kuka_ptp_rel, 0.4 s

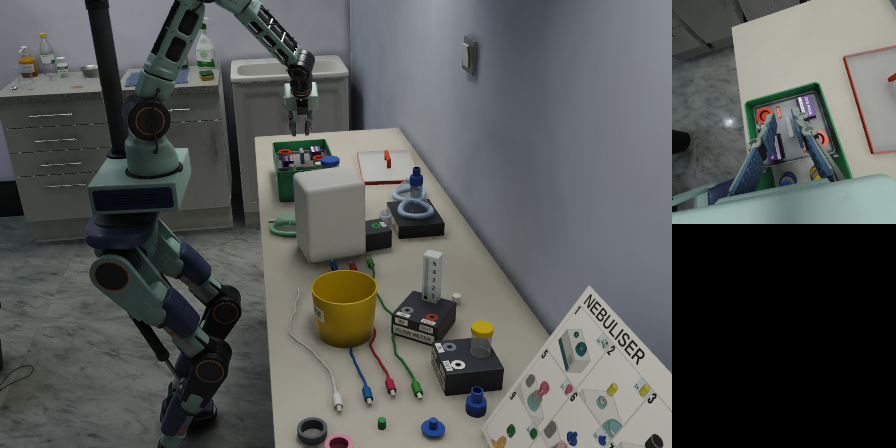R joints -21 25 3 113 51 41 71, 427 330 164, -3 56 -83, 100 6 0, 28. Torso joints 347. Base. Camera 399 -1680 793, 6 90 -43, 100 -8 -2

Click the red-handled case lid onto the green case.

PTP_REL {A1 -0.04, A2 0.08, A3 0.00, A4 -0.08, A5 -0.04, A6 -0.02, A7 0.07}
SET_base({forward 8.7, left 24.9, turn_left 0.00})
